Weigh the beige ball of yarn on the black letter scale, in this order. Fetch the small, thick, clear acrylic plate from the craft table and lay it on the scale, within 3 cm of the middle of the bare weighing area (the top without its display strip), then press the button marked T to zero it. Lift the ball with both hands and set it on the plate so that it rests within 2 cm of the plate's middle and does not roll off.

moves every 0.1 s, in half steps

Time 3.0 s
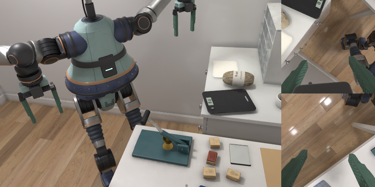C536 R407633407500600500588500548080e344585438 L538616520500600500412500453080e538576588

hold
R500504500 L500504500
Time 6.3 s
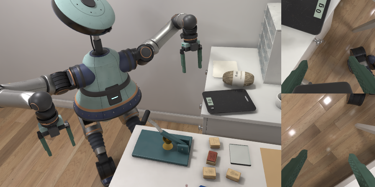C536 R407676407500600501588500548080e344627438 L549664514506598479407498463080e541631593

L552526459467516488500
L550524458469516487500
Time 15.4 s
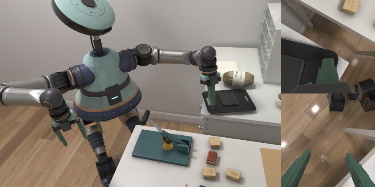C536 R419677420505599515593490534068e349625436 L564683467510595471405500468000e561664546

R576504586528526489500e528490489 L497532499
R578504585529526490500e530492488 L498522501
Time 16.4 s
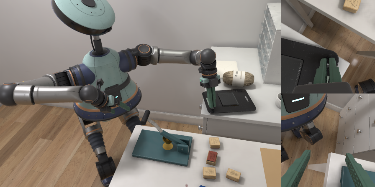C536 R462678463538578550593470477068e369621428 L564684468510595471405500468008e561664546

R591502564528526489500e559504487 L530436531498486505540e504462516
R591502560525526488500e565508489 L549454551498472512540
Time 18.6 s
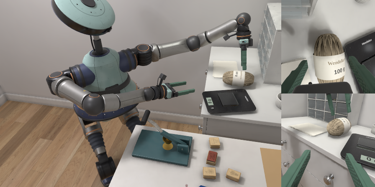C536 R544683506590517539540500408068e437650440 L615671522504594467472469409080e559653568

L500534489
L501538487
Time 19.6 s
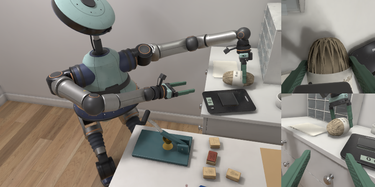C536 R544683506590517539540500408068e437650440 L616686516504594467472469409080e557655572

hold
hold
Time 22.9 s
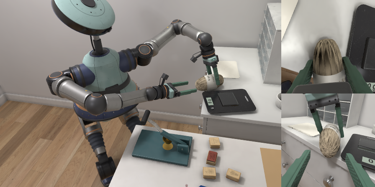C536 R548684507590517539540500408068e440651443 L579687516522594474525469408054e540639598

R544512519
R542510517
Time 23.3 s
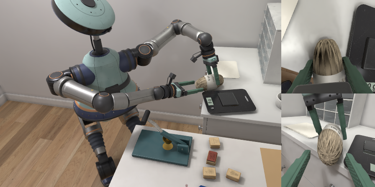C536 R557687511590517539540500408068e446656450 L579687516522594474525469408054e540639598

R513502505500500500496e503524507
R508502503e499522503
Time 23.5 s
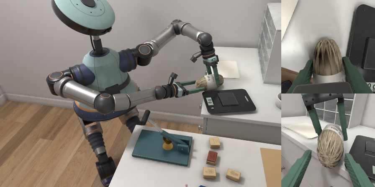C536 R558687512590517539540500408064e446658451 L579687516522594474525469408054e540639598

R503500501500500500497
R500502500
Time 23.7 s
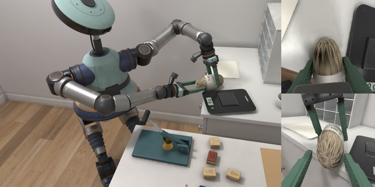C536 R559687512590517539540500408061e446660451 L579687516522594474525469408054e540639598

R500500500500500500497
hold
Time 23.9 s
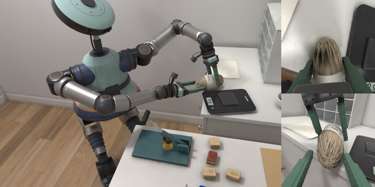C536 R559687512590517539540500408058e446660451 L579687516522594474525469408054e540639598

R500500500500500500497
hold
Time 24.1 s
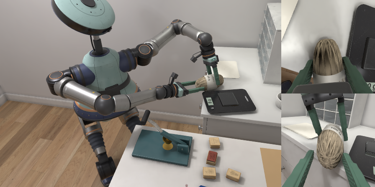C536 R559687512590517539540500408055e446660451 L579687516522594474525469408054e540639598

R500500500500500500497
hold
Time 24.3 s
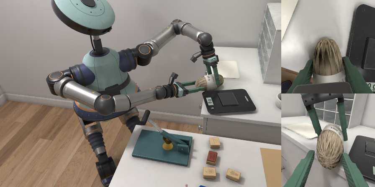C536 R559687512590517539540500408052e446660451 L579687516522594474525469408054e540639598

R500500500500500500497
hold
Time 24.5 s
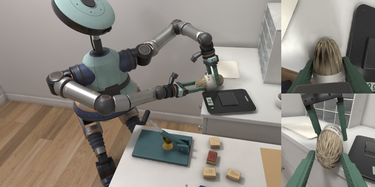C536 R559687512590517539540500408050e446660451 L579687516522594474525469408054e540639598

R501500502500500500497
hold
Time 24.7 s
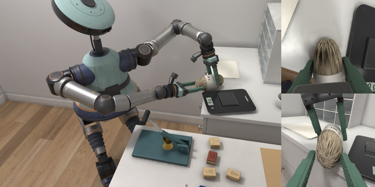C536 R559687512590517539539500408048e446660451 L579687516522594474525469408054e540639598

hold
hold
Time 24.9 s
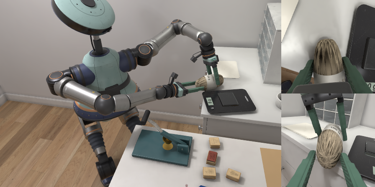C536 R559687512590517539540500408048e446660451 L579687516521594474525469408054e540639598

R500500500
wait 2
R501488497 L502490495
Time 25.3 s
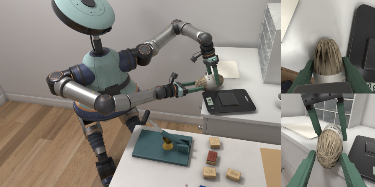C536 R559687512590517539540500408047e446660451 L579687516521594474525469408054e540639598

R502474495 L503476492
R507454484 L508454482
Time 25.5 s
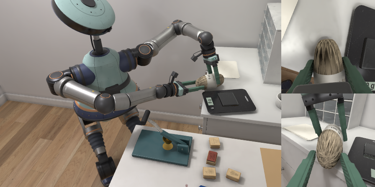C536 R559684511591517539539500408048e446657451 L579685516521594474525469408054e541639597

R510440472 L512442467
R519450451502508499500 L521454442500508500500
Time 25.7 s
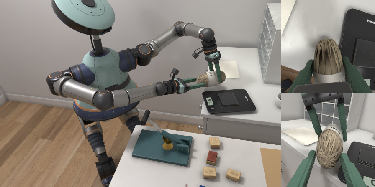C536 R560678508591518538539499408048e446651450 L580679513521594474525469408054e545641593

R527470435502514499500 L529472419500514500500
R534488419500518500500 L536490403500518500500
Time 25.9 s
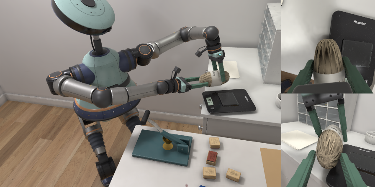C536 R563675501593517534534500406048e445648450 L583675505520594474520470407054e552649582

R536498414500518500500 L536500399498518501500e553574370
R533502422500516500500 L531506407499516498500e531546386
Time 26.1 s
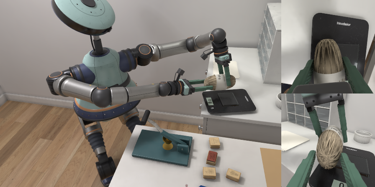C536 R567674492595517527528500404048e445648450 L587675494517594472513470406054e558657568

R527508435500514500500 L527506422499512498500
R519516456 L519514447499508498500
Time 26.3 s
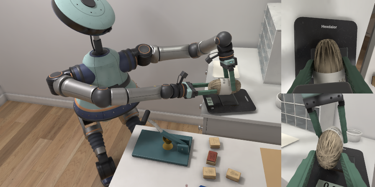C536 R570675485596517522523500403048e446649450 L590676486516594471508470405054e560660558

R513524473 L511520469
R506522489 L505520487
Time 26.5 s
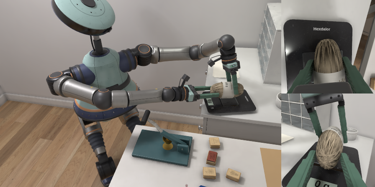C536 R571677482596517521522500402048e446652450 L591678482516594471507470405054e561661555

R501516497 L500514496
R500508500 L500508500
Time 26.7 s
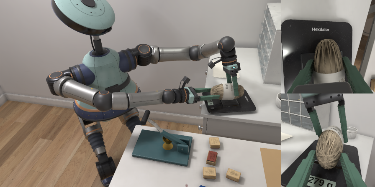C536 R571679481596517521522500402048e446654450 L592679481516594470507469405054e561662555

hold
hold
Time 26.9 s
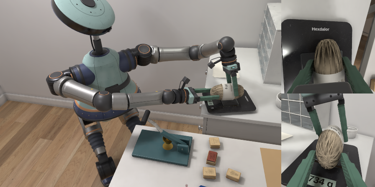C536 R571679481596517521522500402048e446654450 L591679481516594470507469405054e561662556

hold
R503502501500500500532 L500504500503500501497
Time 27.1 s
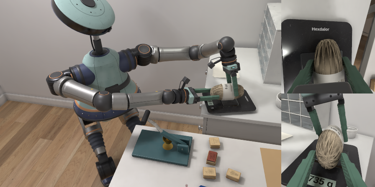C536 R571679481596517521522500402048e446654450 L591679481516594470507468405054e561662556

R500502500 L501502502503500501526
R494496500
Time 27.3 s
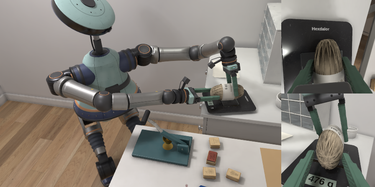C536 R571679482596517521522500402059e446654450 L591679481516594471507469405056e561662555

R483486501
R467476503
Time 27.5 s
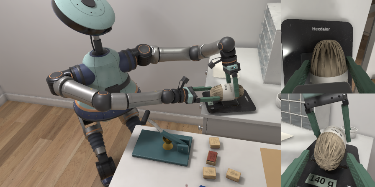C536 R569678482596517521522500402077e445653449 L591679481516594471507469405074e561662555

R453466506 L500498500
R442456517 L499490503
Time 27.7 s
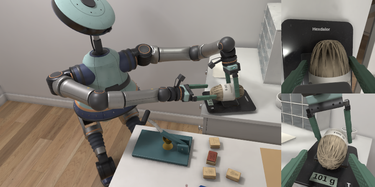C536 R564674482596517521522500402080e442648445 L592679482516594471507470405080e561662555

R436450528 L498478505
R439452531 L494458511
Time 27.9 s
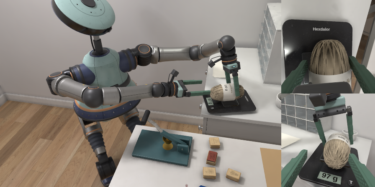C536 R557669485596517521521500402080e438640442 L591677482516594471507470405080e561661555

R447458528 L490444517e502478499
R461470520 L486434525e501468508
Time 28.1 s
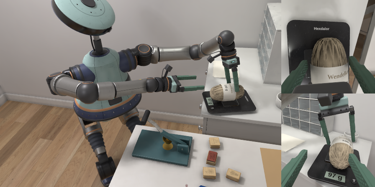C536 R551664488596517521521500402080e434634441 L590671484516594471507469405080e561659554

R477482512 L486432534e501462517
R490492506e495492498 L484440552500500500500e495464536
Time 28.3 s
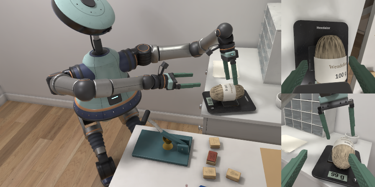C536 R548662489596517521521500402080e433631441 L589664488516594471507469405080e561655556

L483450570e490470554
L482460572e486476560
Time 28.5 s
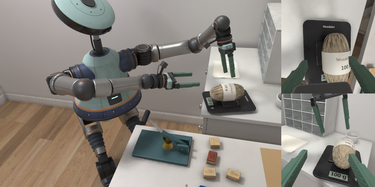C536 R548662490596517521521500402080e433631441 L587658495517594471507469405080e560651561

L484468561e483476554
L490478543e486482540
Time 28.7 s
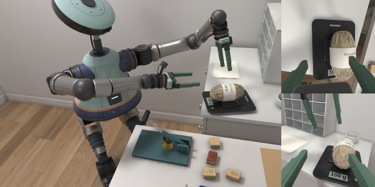C536 R548662490596517521522500402080e432631441 L585655502516594471507469405080e559649567

L494486528e489488526
L497494514
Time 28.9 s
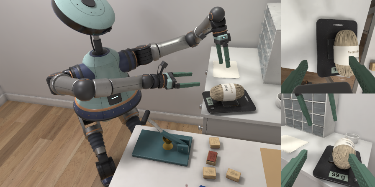C536 R548662490596517521522500402080e432631441 L584654505516594471507469405080e557647570

R500500500
L500500500500500500500
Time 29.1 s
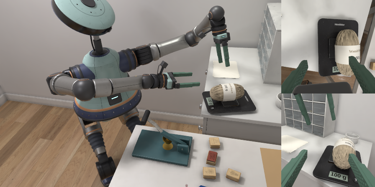C536 R548662490596517521522500402080e432631441 L584653506516594471507469405080e557647571

hold
hold
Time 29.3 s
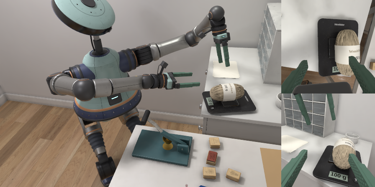C536 R548662490596517521522500402080e432631441 L584653506516594471507469405080e557647571

hold
hold
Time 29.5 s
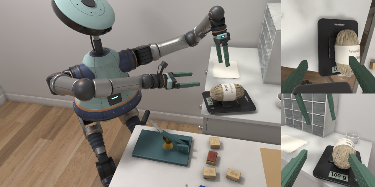C536 R548662490596517521522500402080e432631441 L584653506516594471507469405080e557647571

hold
hold
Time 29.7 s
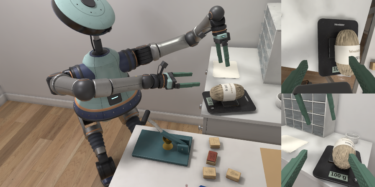C536 R548662490596517521522500402080e432631441 L584653506516594471507469405080e557647571

done
